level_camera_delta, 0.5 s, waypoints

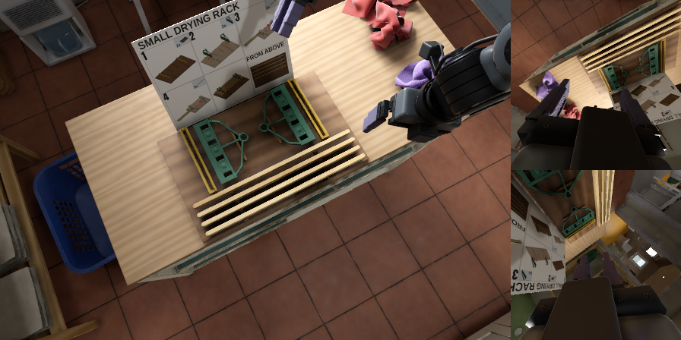R 61 665 528, -40 63 -66, 44 -50 -74, 27. L 264 591 247, -7 99 11, -98 -9 16, 94. Base. Camera 1880, 0 96 27, 100 0 0

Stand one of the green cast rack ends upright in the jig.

R488538462465547469500 L500500500
